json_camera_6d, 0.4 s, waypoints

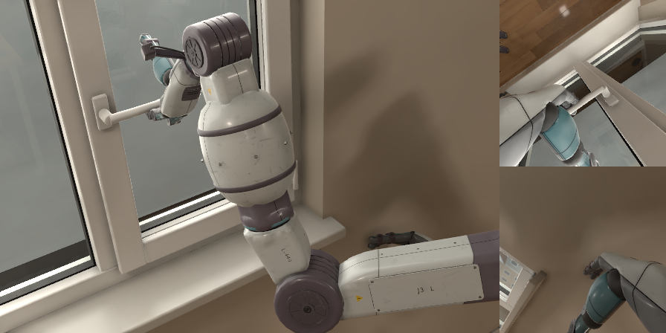R 363 240 1623, -94 26 -22, -33 -54 77, 119, tips 21 -14 152, 30 130 154, 6 130 155. L -184 -170 1155, -54 -41 74, -2 -87 -50, 115, tips 22 7 153, 30 -132 152, 6 -123 155. Camera 1999, -6 -84 -54
{"right": {"position": [0.363, 0.240, 1.623], "rotation": [-0.083, -0.798, -0.597, -0.334, -0.542, 0.772], "gripper": 0.119, "thumb": [0.021, -0.014, 0.152], "index": [0.030, 0.130, 0.154], "middle": [0.006, 0.130, 0.155]}, "left": {"position": [-0.184, -0.170, 1.155], "rotation": [-0.843, 0.285, -0.456, -0.023, -0.867, -0.498], "gripper": 0.115, "thumb": [0.022, 0.007, 0.153], "index": [0.030, -0.132, 0.152], "middle": [0.006, -0.123, 0.155]}}

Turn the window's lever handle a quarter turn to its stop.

{"right": {"position": [0.366, 0.241, 1.624], "rotation": [-0.083, -0.799, -0.595, -0.334, -0.541, 0.772], "gripper": 0.119, "thumb": [0.021, -0.014, 0.152], "index": [0.030, 0.130, 0.154], "middle": [0.006, 0.130, 0.155]}, "left": {"position": [-0.182, -0.167, 1.162], "rotation": [-0.847, 0.248, -0.470, 0.022, -0.868, -0.496], "gripper": 0.108, "thumb": [0.022, 0.014, 0.152], "index": [0.033, -0.098, 0.160], "middle": [0.006, -0.131, 0.155]}}
